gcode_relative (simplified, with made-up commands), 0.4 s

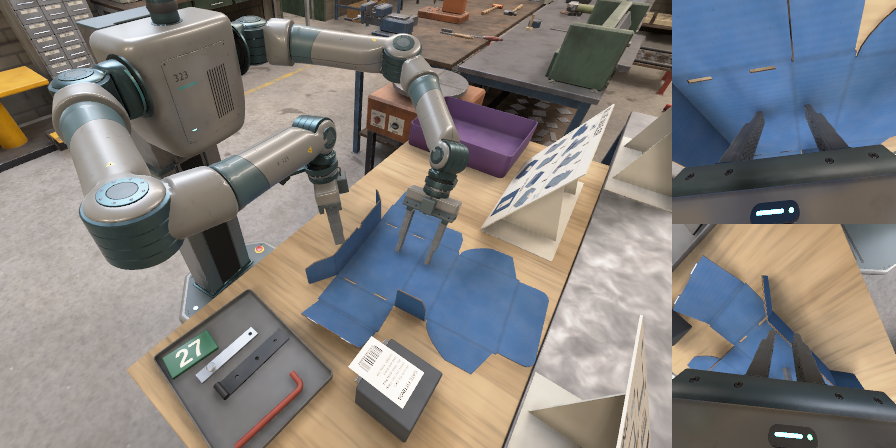R 558 -50 112, 18 5 -98, -63 77 -8, 30. L 713 74 19, 0 -44 -90, 100 0 0, 70. Base. Camera 866 -519 694, -40 59 -70, 83 55 -1

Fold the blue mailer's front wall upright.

T1 G91 G1 X-22.0 Y-29.0 Z-8.1 A7.4 B11.6 C-23.6 S0.0
T2 G91 G1 X0.2 Y-0.3 Z-0.1 A0.0 B0.0 C0.0 S70.3
